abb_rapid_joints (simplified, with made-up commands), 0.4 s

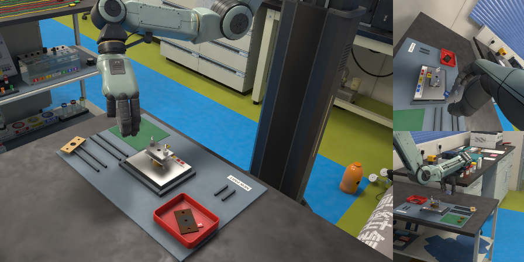R joints 19 24 78 36 -95 -78, 628 -61 142, 1 -1 -100, 43 90 -1, 63, tips 19 14 149, 31 95 150, 8 96 150, -13 51 68. Torso joints 762. Base. Camera 1066 584 641, -61 -57 -56, -71 70 8
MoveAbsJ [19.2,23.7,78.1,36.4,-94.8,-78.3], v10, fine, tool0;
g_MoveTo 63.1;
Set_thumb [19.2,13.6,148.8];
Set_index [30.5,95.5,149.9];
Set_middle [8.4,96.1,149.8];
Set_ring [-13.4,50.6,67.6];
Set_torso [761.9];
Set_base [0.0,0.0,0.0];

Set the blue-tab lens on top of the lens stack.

MoveAbsJ [13.2,23.2,79.0,38.0,-106.8,-92.3], v200, fine, tool0;
g_MoveTo 48.2;
Set_thumb [20.2,26.3,147.8];
Set_index [30.5,88.4,149.9];
Set_middle [8.2,89.9,148.8];
Set_ring [-13.4,50.7,67.5];
